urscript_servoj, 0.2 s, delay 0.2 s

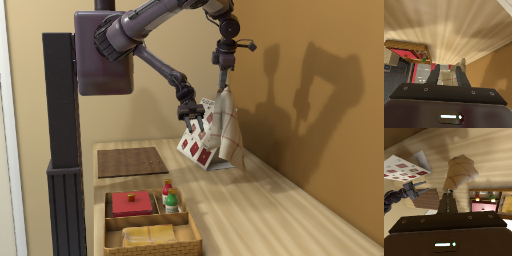R joints 126 43 -113 113 -61 32 -7, 444 -85 413, -2 34 -94, -11 -93 -34, 2. L joints 86 72 -121 110 -23 28 42, 407 163 203, 5 -79 -61, 100 6 1, 39. Torso joints 849. Base. Camera 5 -1583 573, 21 96 -20, 98 -22 -1
servoj([2.2066, 0.7481, -1.9795, 1.9755, -1.0596, 0.5600, -0.1204]) # right
rq_move(250) # right
servoj([1.4934, 1.2650, -2.1153, 1.9190, -0.4014, 0.4913, 0.7385]) # left
rq_move(165) # left
set_torso([0.849])
set_base([0.000, 0.000, 0.0000])

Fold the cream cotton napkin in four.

servoj([2.1981, 0.7661, -1.9574, 2.0057, -1.0651, 0.5127, 0.0023]) # right
rq_move(246) # right
servoj([1.4215, 1.2939, -2.1051, 1.9824, -0.2760, 0.4024, 0.7911]) # left
